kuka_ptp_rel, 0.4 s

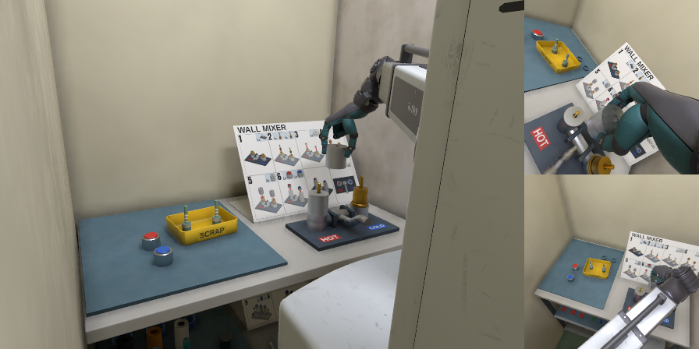R joints 29 97 103 31 -76 -58, 647 -219 225, 0 1 -100, 89 45 0, 48, tips 15 16 122, 24 79 123, 6 80 123, -8 29 64, -17 31 57. Torso joints 699. Base. Camera -147 353 433, 88 -39 -28, -40 -92 2

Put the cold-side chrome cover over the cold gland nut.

PTP_REL {A1 6.11, A2 -1.29, A3 43.4, A4 1.91, A5 -2.13, A6 -5.97}
GRIP(33.8)
